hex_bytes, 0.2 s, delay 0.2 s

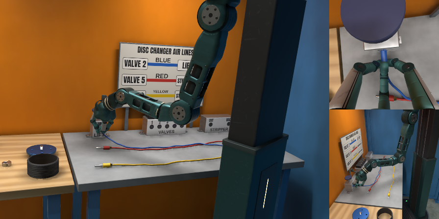R -243 461 1369, -19 91 37, 94 28 -19, 6, tips 0 -10 152, 11 6 153, 10 -6 134. Base. Camera 1356, 2 24 97, 100 -8 0

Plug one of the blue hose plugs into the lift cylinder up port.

7BB8317E2800800800FFF8008008008008008008008008008038007FC
